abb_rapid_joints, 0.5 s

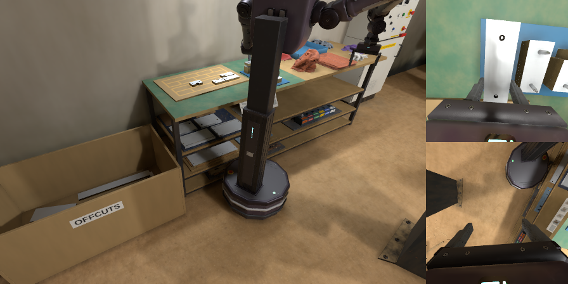R joints 15 119 -31 131 -61 13 123, 302 -413 1137, 0 0 -100, 0 100 0, 110. L joints 25 7 13 66 34 -92 107, 541 394 933, 0 0 -100, -42 -91 0, 54. Torso joints 911. Base. Camera -1300 -498 1635, 65 46 -61, 57 -82 0
T_ROB_R: MoveAbsJ [14.6,119.4,-30.6,131.0,-61.1,12.8,122.7], vmax, fine, tool0;
T_ROB_R: g_MoveTo 110.0;
T_ROB_L: MoveAbsJ [24.7,7.2,12.8,66.5,34.0,-92.5,106.6], vmax, fine, tool0;
T_ROB_L: g_MoveTo 54.1;
Set_torso [911.3];
Set_base [0.0,0.0,0.0];

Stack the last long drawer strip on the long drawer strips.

T_ROB_R: MoveAbsJ [14.6,119.4,-30.6,131.0,-61.0,12.8,122.7], vmax, fine, tool0;
T_ROB_L: MoveAbsJ [24.7,6.4,13.7,64.6,33.7,-89.8,106.4], vmax, fine, tool0;
T_ROB_L: g_MoveTo 69.1;
Set_base [-0.2,0.0,0.0];
